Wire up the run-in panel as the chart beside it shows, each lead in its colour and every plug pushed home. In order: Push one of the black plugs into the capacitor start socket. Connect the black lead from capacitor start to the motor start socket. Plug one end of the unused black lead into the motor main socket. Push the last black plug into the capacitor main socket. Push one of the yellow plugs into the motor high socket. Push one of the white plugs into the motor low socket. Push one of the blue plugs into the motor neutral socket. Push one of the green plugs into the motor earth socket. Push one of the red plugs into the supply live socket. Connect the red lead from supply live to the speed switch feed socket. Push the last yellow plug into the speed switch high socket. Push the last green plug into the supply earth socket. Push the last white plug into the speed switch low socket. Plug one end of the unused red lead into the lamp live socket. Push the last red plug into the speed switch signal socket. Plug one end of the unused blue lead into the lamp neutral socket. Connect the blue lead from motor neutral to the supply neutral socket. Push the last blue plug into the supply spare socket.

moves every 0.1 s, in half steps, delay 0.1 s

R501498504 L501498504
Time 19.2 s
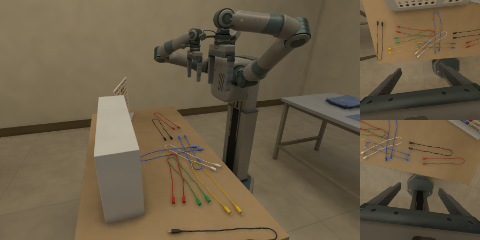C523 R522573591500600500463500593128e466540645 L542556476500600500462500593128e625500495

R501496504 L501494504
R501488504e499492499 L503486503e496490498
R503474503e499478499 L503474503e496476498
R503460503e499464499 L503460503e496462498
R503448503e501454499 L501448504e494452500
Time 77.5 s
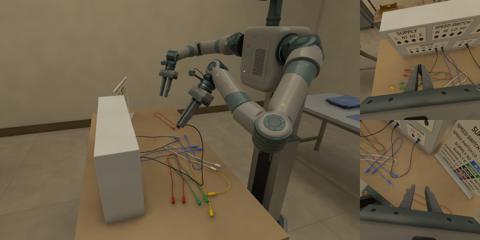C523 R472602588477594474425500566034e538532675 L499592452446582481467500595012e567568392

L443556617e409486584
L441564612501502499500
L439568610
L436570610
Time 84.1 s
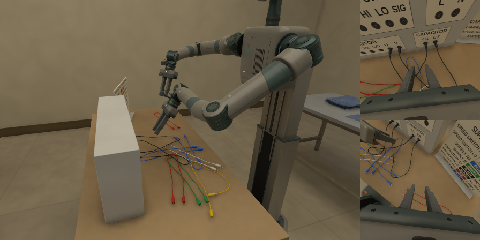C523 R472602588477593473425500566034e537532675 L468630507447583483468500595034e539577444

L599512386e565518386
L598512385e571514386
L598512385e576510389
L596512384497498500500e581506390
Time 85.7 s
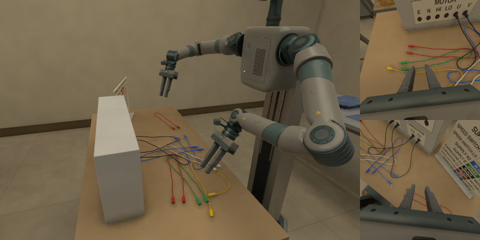C523 R472602588477594473425500566034e538531675 L529638434447582480464500593034e603570376

L536538430e563464473
L510538458
L499526479
hold
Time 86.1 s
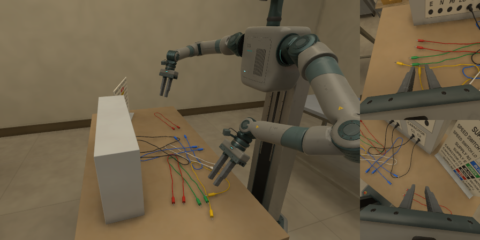C523 R472602588477594473425500566034e538532675 L535644423447582480464500593034e617563370

hold
hold
L503520497499504501496
L503540494499508501500
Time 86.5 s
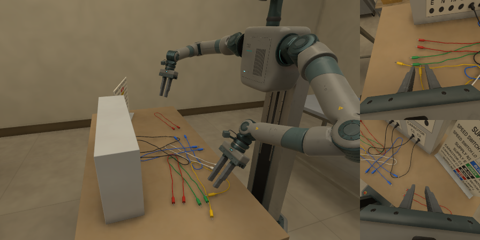C523 R472602588477594473425500566034e537532675 L535645422447582480464500593031e617563370

L503560494500512500500
L502566493500512500500
L504560496500510500500
L503546497
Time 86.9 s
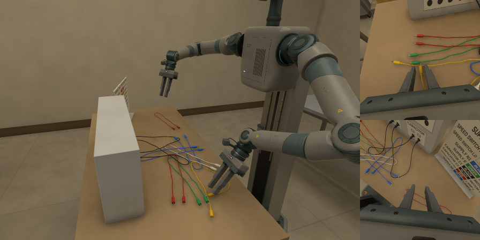C523 R472602588477594473425500566034e537532675 L535654421446582483470500595030e619565371

L503528500e496508504
Le493502501
hold
L503502500500500500470
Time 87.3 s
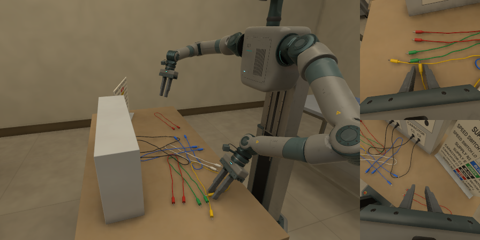C523 R472602588477594473425500566034e537532675 L535659421445582483471500596030e619567372

hold
hold
hold
hold
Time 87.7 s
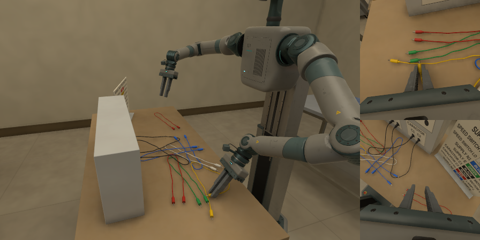C523 R472602588477594473425500566034e537532675 L535659421445582483472500596012e619566372

hold
L501476499
L497450503
L480420514
L460408530
L434420549501498499500e423500509
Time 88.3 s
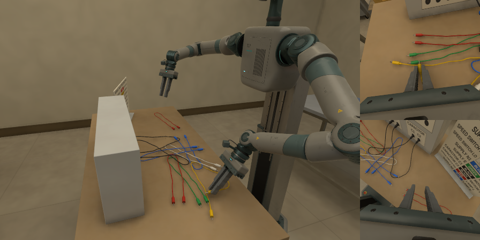C523 R472602588477594473425500566034e537532675 L534653422445582484471500596012e618564371

L412440564e393518527
L399456574e376528541
L395464578500498497500e371532551
L395466578e371526556
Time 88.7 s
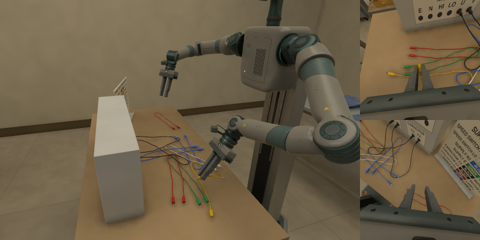C523 R472602588477594474425500566034e537532675 L521642431446583484471500596012e604566374

L395466578501498499500e373520563
L392468575501498499500
L391472571501498499500
L385486557501498499500
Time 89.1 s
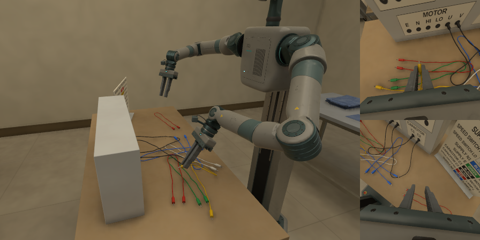C523 R472602588477594473425500566034e538532675 L504637443447583483469500595012e584570383

L383500537
L384520511500498500500e428500552
L388532490e442498544
L396540475e455498537
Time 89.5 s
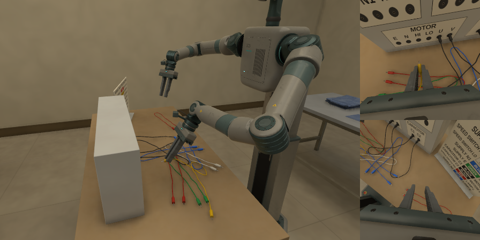C523 R472602589477594473425500566034e538532675 L484637451449584483468500595012e568571394

L403538468e462498533
L416528470
L434514474
L458504482
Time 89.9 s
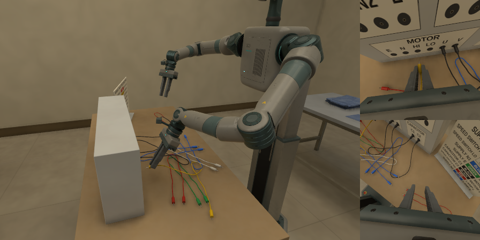C523 R472602588477594473425500566034e538531675 L468643447449584483468500595012e561571400

hold
hold
hold
hold
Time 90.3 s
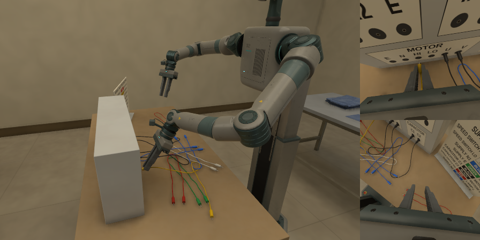C523 R472602588477594473425500566034e538531675 L462644445448584483468500595012e559570401

hold
hold
hold
L503500497
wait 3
L500498497
L496498496
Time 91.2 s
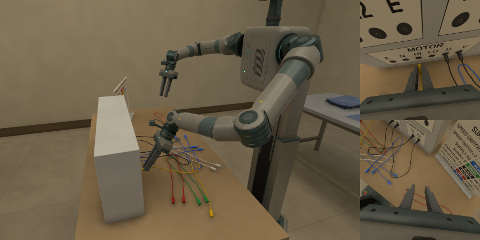C523 R472602588477594473425500566034e538531675 L462644444448584483468500595012e559570401

L489496494
L486496494
L486498494
L487498493
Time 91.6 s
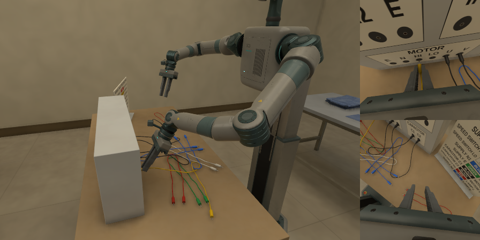C523 R472602588477594473425500566034e538531675 L460644444449584483468500595012e559570402

L492498494
hold
hold
hold
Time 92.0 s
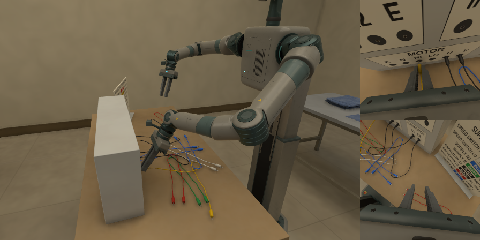C523 R472602589477594473425500566034e538532675 L459644444449584483468500595012e558570402

L502500496
L506498497
hold
hold
L502498496
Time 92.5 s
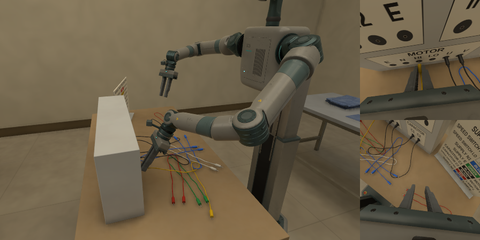C523 R472602588477594473425500566034e538532675 L459644444448584483468500595012e558570402

L496498496
hold
hold
hold
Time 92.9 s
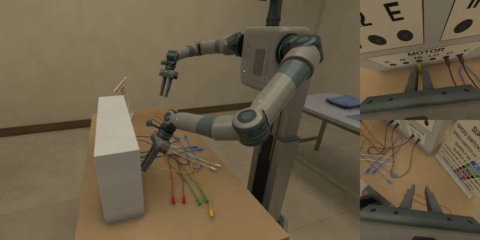C523 R472602588477594473425500566034e538531675 L459644444449584483468500595012e558570402

hold
hold
L492498494
L485498493
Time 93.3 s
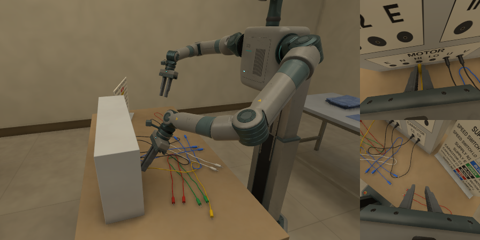C523 R472602588477594473425500566034e538532675 L459644443448584483468500595012e558570402

L478498491
L478498491
L480498491
hold
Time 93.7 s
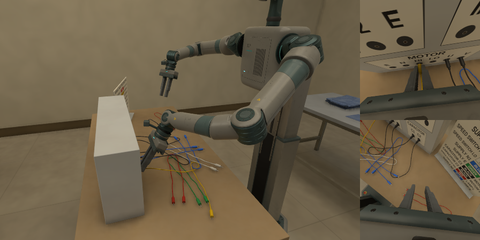C523 R472602589477593473425500566034e538532675 L457644443449584483468500595012e557569403

L496498496
L503496497e500496497
L504496499
hold
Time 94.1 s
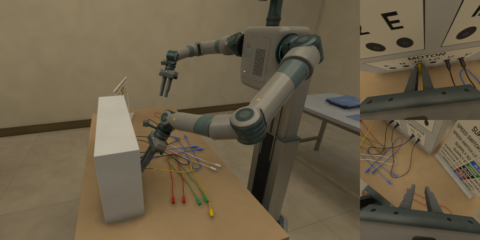C523 R472602588477594473425500566034e537532675 L456644443449584483468500595012e557569404

hold
hold
L503496500500500500514
hold
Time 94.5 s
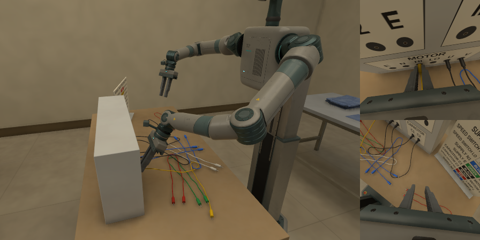C523 R472602588477594473425500566034e538531675 L456644443449584483468500595012e557569403

hold
L503498500
R503498497 L506496500
R507500490500496500500 L520482503
R513504479500492500500 L541464511
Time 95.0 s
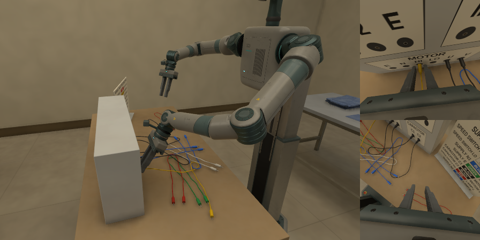C523 R472602588477594473425500566034e538531675 L456644443449584483468500595026e557569403

R519508465499486501500 L570450522
R528512451499480501500 L596442528e532490461
R541518427497470503500 L614442527500502500500e539488454
R552526407496460504500 L620440516500504500500e545482449
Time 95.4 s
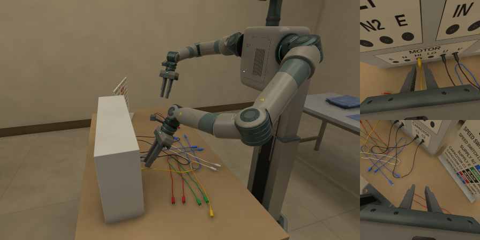C523 R474604584478593471421500561034e536534674 L465637446449584483468500595026e560568398

R559530391496454504500 L620442493502508496500
R562532383493452504500 L617444466502514493508
R564532381494450503500 L609450438502518490500
R567532381493450501500 L601454418502522490500
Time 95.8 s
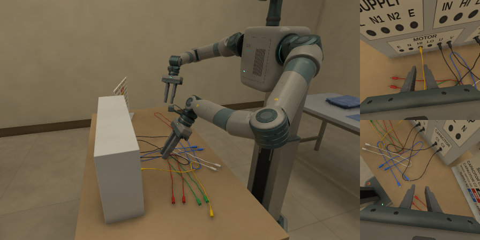C523 R482609568484592465409500541034e531544668 L484628446449585485472500596034e570564388

R567532381493448501500 L596456409503524489500e610424409
R568534383493450501500 L594456405503524489500
R568534383493450501500 L594454405503524489500
R567534384493450501500 L594456405502524490500
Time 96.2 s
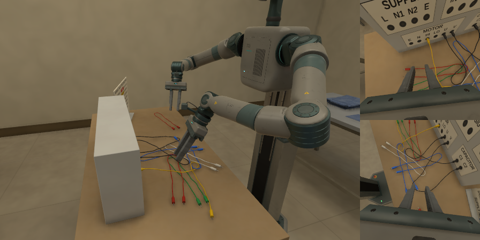C523 R494615546496590458400500510034e522560654 L502619431452588493486500599034e592550371

R567532384492448500500 L592454405500524489500
R568534386492448500500 L592456405500524489500
R568534386493450498500 L592456405500524489500
R566534387493450498500 L592456405500524489500
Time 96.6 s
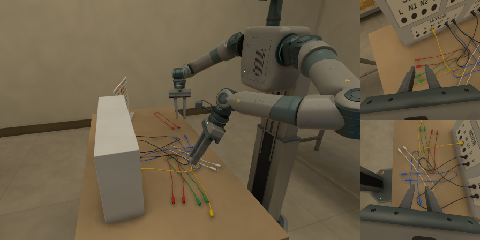C523 R503620530507589455401500484034e517569643 L515613417457590499498500600034e608541364

R568532389493450498500 L593454406500524489500
R568532389493450498500 L590456409499524490500
R568532391493450498500 L575462423500520492500
R568534391494450497500 L561470439499516493500
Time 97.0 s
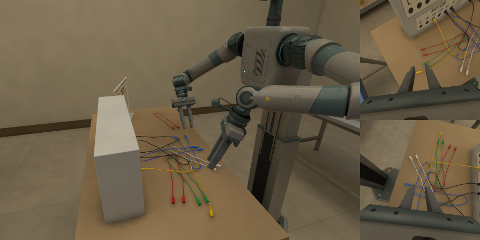C523 R514626511521587455410500457034e511579625 L529606401462593504512500599034e629530361

R566534393493450496500 L541478459500512494500
R565534391493448496500 L528484474
R566534393494448494500
R566534396496450496500 L509494495
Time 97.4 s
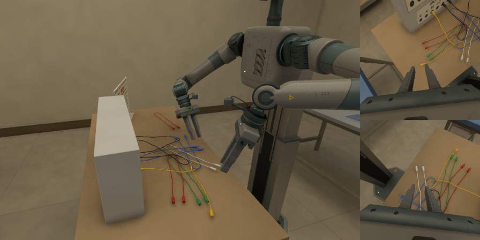C523 R525632493536585461426500433034e507585604 L537603393466594507519499598034e640525361

R568536397496452496500
R568538403496456496500
R560544424497466497500
R547546450497480500500
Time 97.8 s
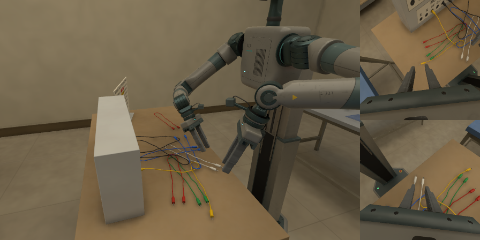C523 R537639473549582472450501414034e507589575 L538602391466594507520499598034e641524361

R529536475
R516520490
hold
hold
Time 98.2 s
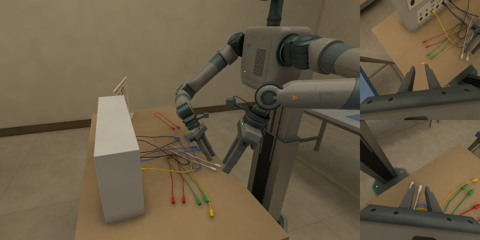C523 R541645469551582475455500411034e509591571 L538602391466594507520499598034e641524361

R501500501500500500500
R501498501
hold
hold
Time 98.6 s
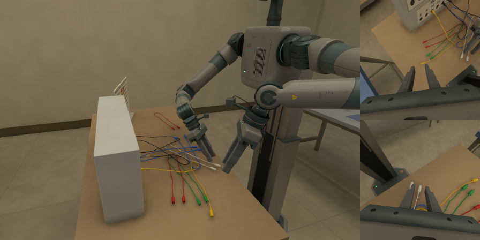C523 R541645468551582475455500411034e509591571 L538602391466594507520499598034e641524361

R500496506 L501496507
hold
hold
hold
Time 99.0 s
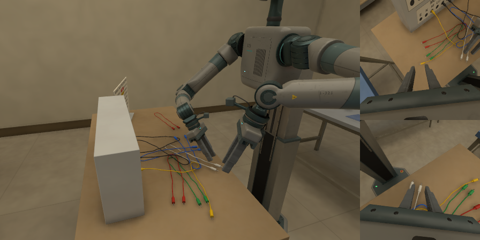C523 R541645469551582475455500411034e509591571 L538602392466594507520499598034e641524361

hold
R507516499500508500496 L501498504
R511536495500516500500
R517558492500522500500
R516568490499526501500
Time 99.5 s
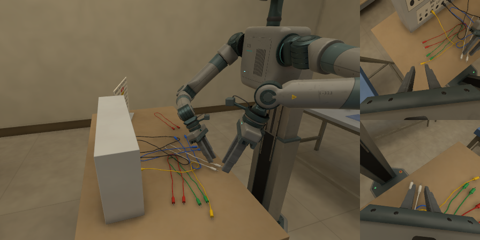C523 R542649468549582471449500414030e512594572 L538602392466594507520499598034e640525361

R513564493499520501500
R507550499
R503530500
hold
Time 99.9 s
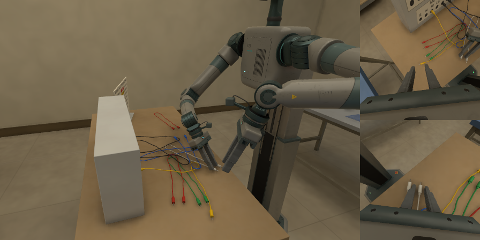C523 R544658467547582467442500418030e516598574 L538602392466594507520499598034e640525361

hold
R503500503500500500470
hold
hold
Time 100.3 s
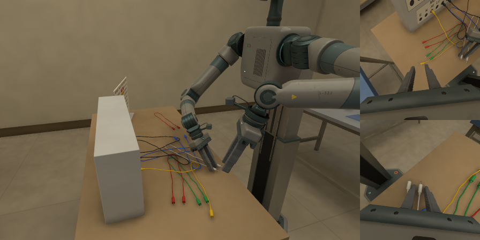C523 R544659467547582467442500418013e517598574 L538602392466594507520499598034e640525361

hold
hold
hold
hold
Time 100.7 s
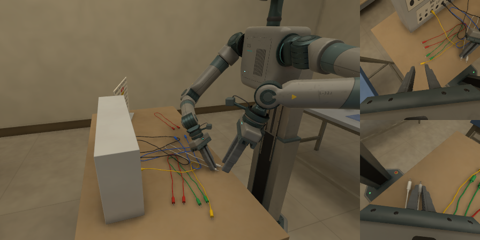C523 R544659467547582467442500418012e517598574 L538602392466594507520499598034e640525361

R501474501
R499448501500502500500
R490422498500512500500
R480416500499524499500
R469432496499536499500
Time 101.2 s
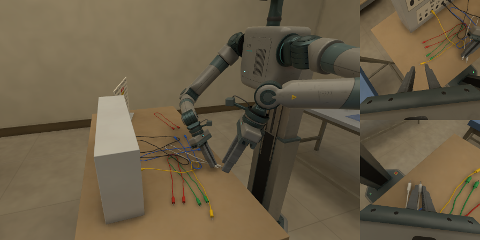C523 R543651466545582466439500421012e514596576 L538602392466594507520499598034e640525361

R463456496499542499500
R459476495500546500500
R456484495499548501500
R455486496499550501500
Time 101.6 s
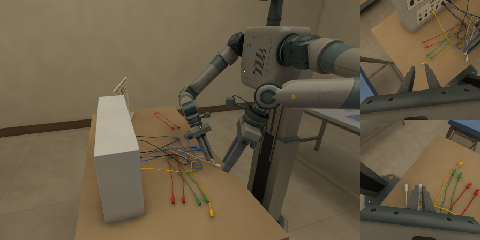C523 R538644466538582457425500434012e514596580 L538602392466594507520499598034e640525361

R455488496500550500500
R453488497500550500500
R453488497500550500500
R455488499499550501500
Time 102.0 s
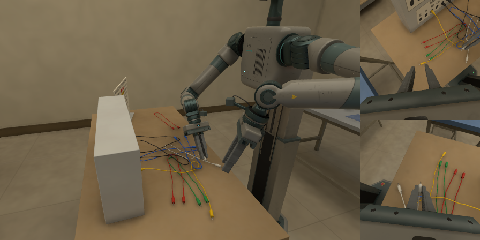C523 R530642465524582448409500458012e517599584 L538602392466594507520499598034e640525361

R453488497499550501500
R455488499499550501500
R455488499500550500500
R456488500500550500500
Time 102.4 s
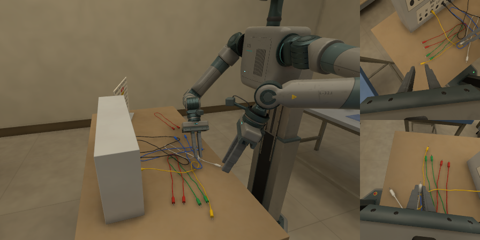C523 R522641464507582443401500488012e522603585 L538602392466594507520499598034e640525361

R453488500500550500500
R453490503500550500500
R453488503500550503500
R455488502500548503500
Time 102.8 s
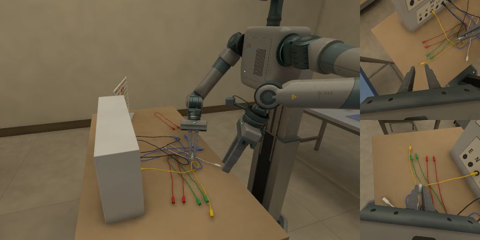C523 R515639464493582443401500513012e526606584 L538602392466594507520499598034e640525361

R455486502500548503500
R453486503500550500500
R455488505500550500500
R453488506500550500500
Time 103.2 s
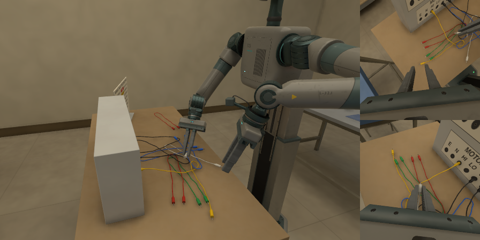C523 R507637464478582447408500539012e531609579 L538602392466594507520499598034e640525361

R456488506500550500500
R456488506501550501500
R457488507501550501500
R457488507500550503500
